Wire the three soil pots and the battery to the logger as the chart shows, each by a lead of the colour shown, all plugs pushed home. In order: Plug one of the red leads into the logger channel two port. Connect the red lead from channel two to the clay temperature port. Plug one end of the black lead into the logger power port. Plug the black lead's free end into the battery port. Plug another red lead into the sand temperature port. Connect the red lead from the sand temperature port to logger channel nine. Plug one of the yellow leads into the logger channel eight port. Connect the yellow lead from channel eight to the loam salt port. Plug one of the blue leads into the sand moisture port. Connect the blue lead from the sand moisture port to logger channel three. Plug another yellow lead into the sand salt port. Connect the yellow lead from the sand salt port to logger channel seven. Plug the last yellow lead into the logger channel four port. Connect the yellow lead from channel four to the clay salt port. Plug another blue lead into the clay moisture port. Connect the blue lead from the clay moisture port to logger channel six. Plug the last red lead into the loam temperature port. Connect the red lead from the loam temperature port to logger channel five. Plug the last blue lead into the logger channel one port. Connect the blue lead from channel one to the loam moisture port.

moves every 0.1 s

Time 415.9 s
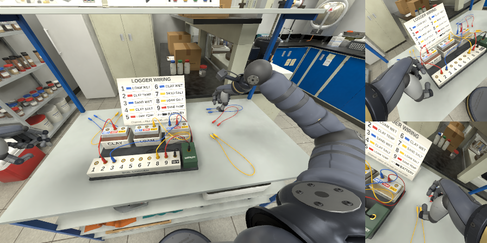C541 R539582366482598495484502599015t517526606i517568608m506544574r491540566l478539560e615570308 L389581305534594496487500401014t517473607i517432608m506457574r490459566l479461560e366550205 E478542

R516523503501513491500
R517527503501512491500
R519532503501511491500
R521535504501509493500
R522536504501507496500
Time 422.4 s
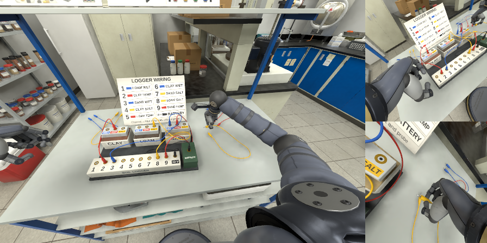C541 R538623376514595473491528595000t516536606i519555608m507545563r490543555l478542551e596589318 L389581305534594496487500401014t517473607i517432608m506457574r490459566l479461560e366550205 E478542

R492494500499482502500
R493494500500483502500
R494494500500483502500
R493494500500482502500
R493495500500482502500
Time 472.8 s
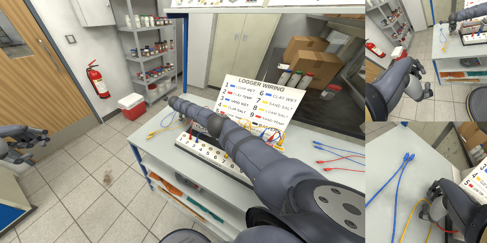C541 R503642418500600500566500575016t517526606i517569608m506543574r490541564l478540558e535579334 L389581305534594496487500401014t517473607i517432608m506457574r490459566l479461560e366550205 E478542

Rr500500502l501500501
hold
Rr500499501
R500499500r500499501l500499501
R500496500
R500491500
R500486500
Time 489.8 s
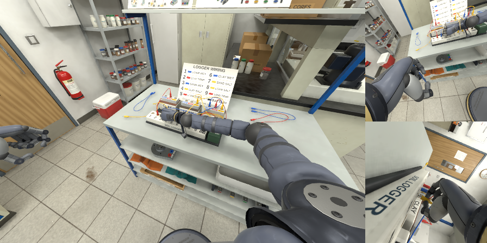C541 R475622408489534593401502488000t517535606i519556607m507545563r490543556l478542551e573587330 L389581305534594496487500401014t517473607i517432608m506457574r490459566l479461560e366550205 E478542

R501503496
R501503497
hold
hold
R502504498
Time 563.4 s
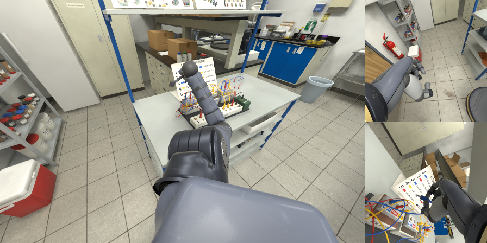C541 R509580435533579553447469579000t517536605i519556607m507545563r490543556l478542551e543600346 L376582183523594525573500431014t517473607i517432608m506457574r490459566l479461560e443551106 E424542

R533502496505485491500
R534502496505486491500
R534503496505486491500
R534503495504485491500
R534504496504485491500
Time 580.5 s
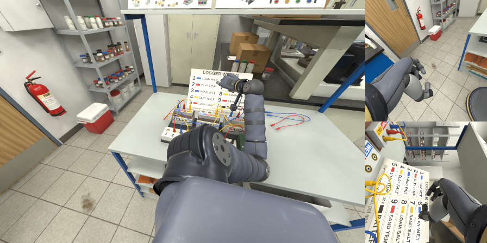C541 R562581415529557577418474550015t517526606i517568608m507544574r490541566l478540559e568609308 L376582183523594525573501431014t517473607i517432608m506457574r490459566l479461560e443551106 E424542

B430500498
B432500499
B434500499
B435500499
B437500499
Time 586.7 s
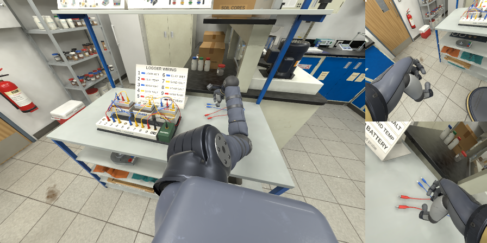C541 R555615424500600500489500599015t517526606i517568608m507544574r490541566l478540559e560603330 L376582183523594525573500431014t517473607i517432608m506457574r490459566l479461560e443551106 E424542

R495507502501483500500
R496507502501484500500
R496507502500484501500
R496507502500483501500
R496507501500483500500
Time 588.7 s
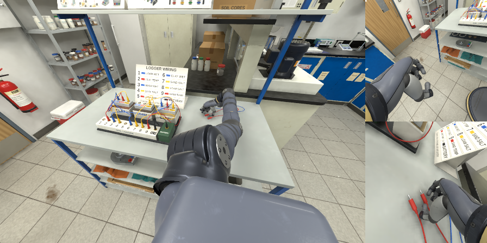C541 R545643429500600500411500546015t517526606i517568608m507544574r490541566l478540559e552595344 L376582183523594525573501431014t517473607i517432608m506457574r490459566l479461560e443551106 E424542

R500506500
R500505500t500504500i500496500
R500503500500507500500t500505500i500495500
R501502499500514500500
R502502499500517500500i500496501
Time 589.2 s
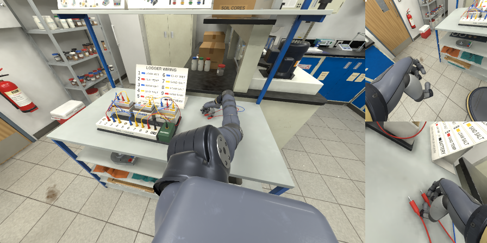C541 R545644429500600500416500554009t517530606i518564607m507544574r490541566l478540559e553598342 L376582183523594525573500431014t517473607i517432608m506457574r490459566l479461560e443551106 E424542

R502502500500518500500i500496501
R501502500500518500500t500501500i500496500
R501502499500517500500t501503500i501495500
R501502499500517500500t501504500i501495500
R501502499500518500500i500498501
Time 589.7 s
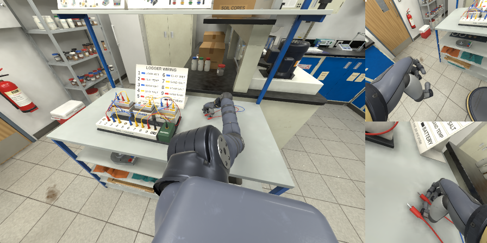C541 R545644429500600501441499581003t517533607i519557608m507544574r490541566l478540559e554605334 L376582183523594525573500431014t517473607i517432608m506457574r490459566l479461560e443551106 E424542

R501502499499518500500t500501499i500499499
R501502500499516500500t501504497i501496497m500500497r500500497l500500498
R501502500500510500500t501508495i501493495l501500497
Rm500500497r500500497
Rt501508496i501492497m500500497r500500497l501501498
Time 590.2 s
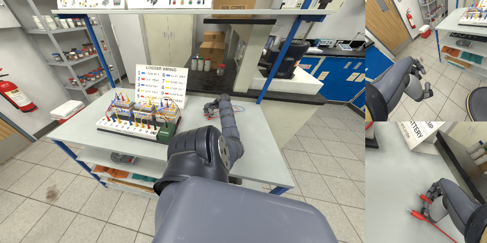C541 R545644429500600500457499590000t517535605i519556606m507544571r490540563l479540557e554609330 L376582183523594525573500431014t517473607i517432608m506457574r490459566l479461560e443551106 E424542

Rt501508497m500500497r500500497l501500498
Rm500500497l500500498
Rm500500497r500500497l500500498
hold
Rt502510495i502491495m500500497r500501497l500501498
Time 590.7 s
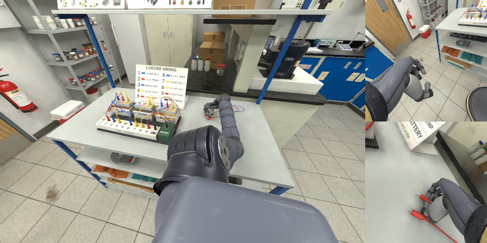C541 R545644429500600501457499590000t517535606i519556607m507544566r490540559l479540554e554609330 L376582183523594525573500431014t517473607i517432608m506457574r490459566l479461560e443551106 E424542

R500497500t503516491i503486492m500500497l500501498
R500492500t503517490i503485491
R500484500500500499500t503518490i503484490m500501498r500501499l500501498
R500478500r500501499
R500471499500500499500
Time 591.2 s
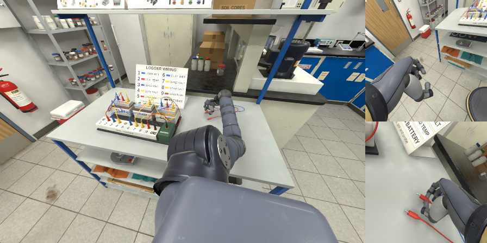C541 R545638428501600500457500591000t517536605i519556607m507545563r490542557l478542551e555607331 L376582183523594525573500431014t517473607i517432608m506457574r490459566l479461560e443551106 E424542

R499465499501500498500r499501499
R498458499502500497500
R498453499501500497500
R498450498501499497500
R497449498502499496500
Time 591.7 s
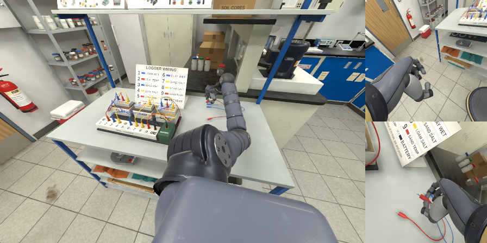C541 R545614428506600503457500590000t517536605i519556607m507545563r489543556l478542551e559600335 L376582183523594525573500431014t517473607i517432608m506457574r490459566l479461560e443551106 E424542

R496450497503499495500
R495451496503499493500
R492454493504499490500
R490458490506499488500
R490470490506499488500
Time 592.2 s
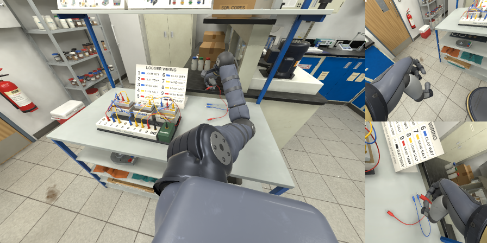C541 R542587425521597512455499589000t517536605i519556607m507545563r489543556l478542551e562590340 L376582183523594525573500431014t517473607i517432608m506457574r490459566l479461560e443551106 E424542

R492483493505499490500
R496493497
R499499499500500499500
hold
hold
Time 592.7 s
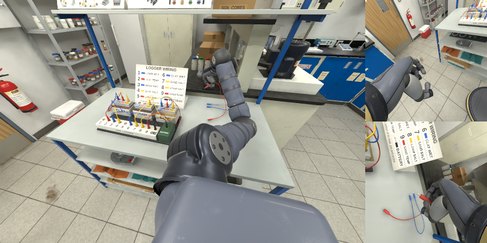C541 R540583423530594517455499589000t517536605i519556607m507545563r489543556l478542551e562588340 L376582183523594525573500431014t517473607i517432608m506457574r490459566l479461560e443551106 E424542

hold
hold
B506500500
B516500500
B527500500
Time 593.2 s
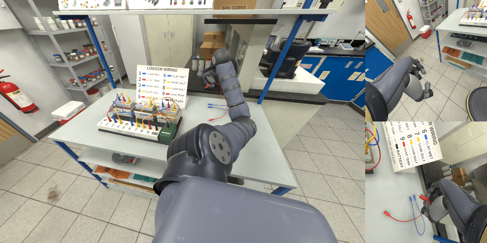C541 R539583423529594517455498589000t517536605i519556607m507545563r489543556l478542551e561588340 L375581183523594525573501431014t517473607i517432608m506457574r490459566l479461560e441551106 E424542

R495500501500500499500 B536500501
B545500501
B552500500
B558500500
B562500501
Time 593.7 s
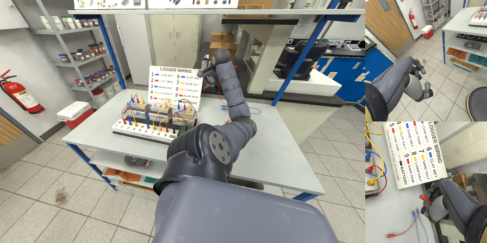C541 R540583423530594517455499589000t517536605i519556607m507545563r489543556l478542551e565588339 L375582183523594525573501431014t517473607i517432608m506457574r490459566l479461560e446551105 E424542

B565500501
B565500501
B564500500
B561500500
B557500501
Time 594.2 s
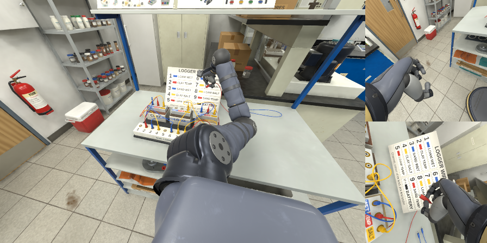C541 R540583423530594517455499589000t517536605i519556607m507545563r489543556l478542551e566588339 L376582183524594525573500431014t517473607i517432608m506457574r490459566l479461560e446551105 E424542

B551500501
Rt503517491i503483489 B543500500
B534500500
B524500500
B514500500
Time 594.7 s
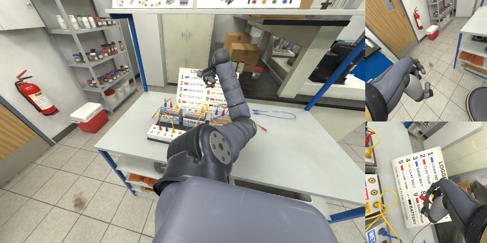C541 R540583423530594516455499589000t517536606i519556607m507545563r489543556l478542551e564588340 L376582183524594525573500431014t517473607i517432608m506457574r490459566l479461560e444551105 E424542

hold
hold
hold
hold
hold
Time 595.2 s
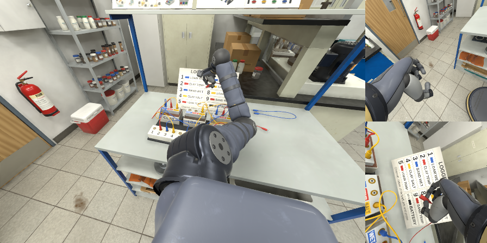C541 R540583423530594517455499589000t517536606i519556607m507545563r489543556l478542551e562588340 L376582183523594525573501431014t517473607i517432608m506457574r490459566l479461560e443551106 E424542

hold
hold
hold
R496501496502500496500
R491503493505499491500
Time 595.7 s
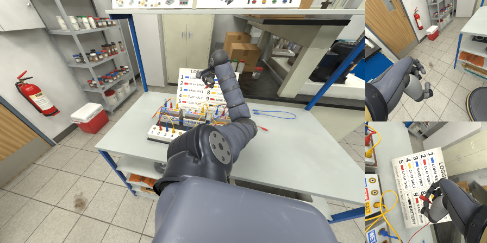C541 R539583422534592519454499589000t517536606i519556607m507545563r489543556l478542551e563589339 L376582183523594525573500431014t517473607i517432608m506457574r490459566l479461560e442551106 E424542

R488505490507498487500
R486507488508498485500e503508491
R487508489508499484500e498512493
R488508491508499484500
R489509491508498484500e504505491
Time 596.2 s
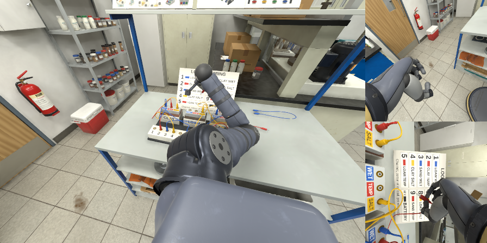C541 R533586417558574533452499587000t517536606i519556607m507545563r489543556l478542551e565593335 L376582183523594525573500431014t517473607i517432608m506457574r490459566l479461560e443551106 E424542

R490510491508498484500e500510491
R489512490508498484500e500509491
R487515489508498485500e500510491
R487519488506499488500e496515491
R486521488504500491500
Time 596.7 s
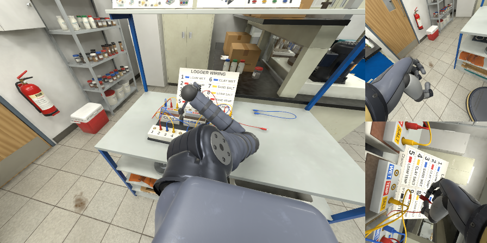C541 R527594411574551544449500586000t517536606i519556607m507545563r489543556l478542551e564599330 L376582183523594525573500431014t517473607i517432608m506457574r490459566l479461560e443551106 E424542

R489517491502500495500
R493510494501500498500
R497504497
Rt504517492i503483488
hold
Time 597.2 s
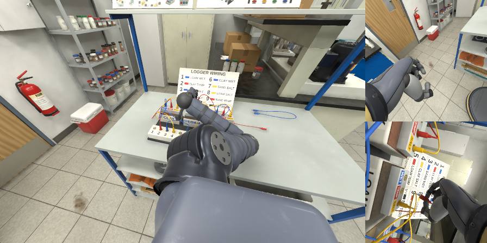C541 R524597409576547545449500586000t517536606i519556607m507545563r489543556l478542551e564600328 L376582183523594525573500431014t517473607i517432608m506457574r490459566l479461560e443551106 E424542

hold
R500500500
hold
hold
hold
R500500500500500499500
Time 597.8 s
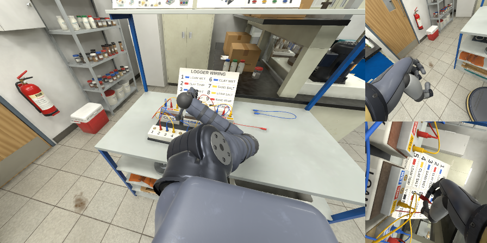C541 R524597409576547545449500586000t518535606i519556607m507545563r489543556l478542551e564600328 L376582183523594525573500431014t517473607i517432608m506457574r490459566l479461560e443551106 E424542

R500504500502499495500
R500509500503499492500
R500513500503500489500
R500515500504500487500
R500513500504499489500
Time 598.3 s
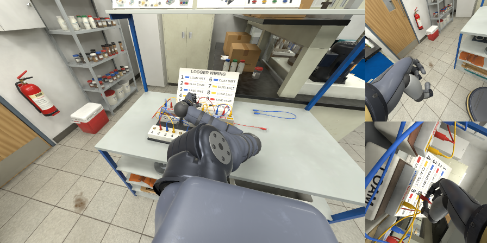C541 R524602409582532548449504586000t518535606i519556607m507545563r489543556l478542551e566599328 L376582183523594525573500431014t517473607i517432608m506457574r490459566l479461560e443551106 E424542

R500510500503499492500e500503496
R501505500501500495500e498505496
Re499502499
R500500500500500500500
hold
hold
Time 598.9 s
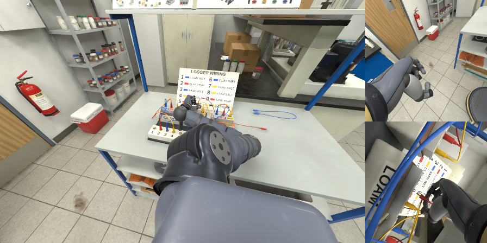C541 R525605409584523549448506586000t518535606i519556607m507545563r489543556l478542551e565600327 L376582183523594525573500431014t517473607i517432608m506457574r490459566l479461560e443551106 E424542

hold
R500504500
R500508500499500500500
R500507500
R500505500
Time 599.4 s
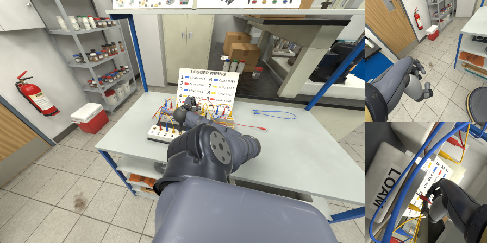C541 R525607409584524549449506585000t518535606i519556607m507545563r489543556l478542551e565600326 L376582183523594525573500431014t517473607i517432608m506457574r490459566l479461560e443551106 E424542

R500503500
R500503500
R500503500
R500504499
R498504498
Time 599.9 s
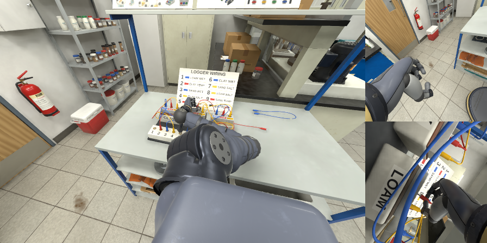C541 R524608409584524549448506585000t517536606i519556607m507545563r489543556l478542551e565601326 L376582184523594525573501431014t517473607i517432608m506457574r490459566l479461560e443551106 E424542

R496504498
R496505498
R497505499
hold
R499502499
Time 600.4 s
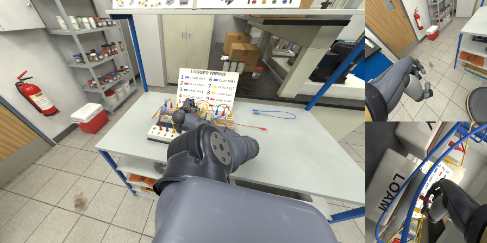C541 R523609408584524549449506586000t517536606i519556608m507545563r489543556l478542551e564601326 L376582183523594525573501431014t517473607i517432608m506457574r490459566l479461560e443551106 E424542

hold
hold
hold
R500503499
R500505499
R499507499
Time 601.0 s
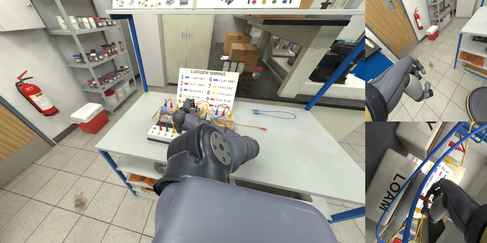C541 R523609408584524549449506586000t517536606i519556608m507545563r489543556l478542551e564602326 L376582183523594525573501431014t517473607i517432608m506457574r490459566l479461560e443551106 E424542

R499509499
R500509500
R501509500
R502510501
R502510501
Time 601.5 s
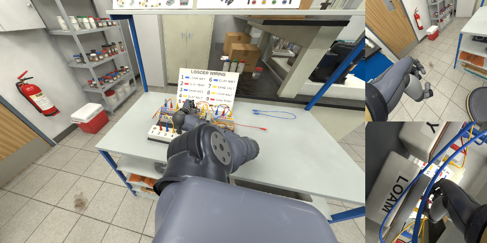C541 R523611408584524549448505585000t516536606i519556608m507545563r489543556l478542551e564602326 L376582184523594525573501431014t517473607i517432608m506457574r490459566l479461560e443551106 E424542

R502507499
R502508498
R500509498
R499509497498501500500
R499510498t504517489i504483489
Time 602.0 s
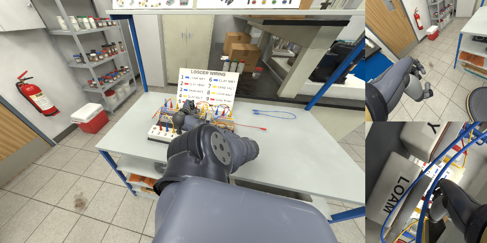C541 R523611408584524549449505586000t516536606i518557608m507545563r489543556l478542551e564603326 L376582184523594525573501431014t517473607i517432608m506457574r490459566l479461560e443551106 E424542

R499510500
R500510500
R501511500
hold
hold
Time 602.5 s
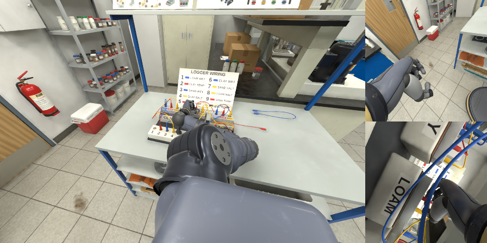C541 R523612409584524549449505586000t515536606i518556608m507545563r489543556l478542551e564603326 L376582184523594526573501431014t517473607i517432608m506457574r490459566l479461560e443551107 E424542

hold
R501506500t503509495i502490494e502496502
R501502500t500500501i500499500
Rt500498500i500501500
R501502500t500497501i500502500
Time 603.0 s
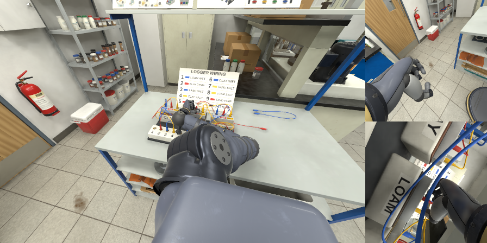C541 R523612408584525548449506586003t514534607i518558609m507545563r489543556l478542551e564602326 L376582183523594525573500431014t517473607i517432608m506457574r490459566l479461560e443551106 E424542

Rt501497500i500503500
R500500500t501494499i499507499m500499503r500499502l500499501
R496497498t502496499i499507499m500499507r501497503l501497503
R491494495t502498500i499504499m500498507r500498506l500499504
R486491492m499500506r500499504l500499503
